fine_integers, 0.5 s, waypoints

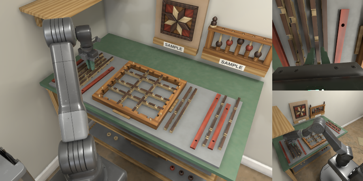R 558 384 878, 0 0 -100, 0 -100 0, 17. Base. Camera -165 -384 1661, 61 39 -69, 53 -85 -1
55816,38422,87829,31410,-44,42,1694,0,0,0

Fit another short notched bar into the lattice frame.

55699,38459,85310,31407,-50,36,1694,-16,0,0
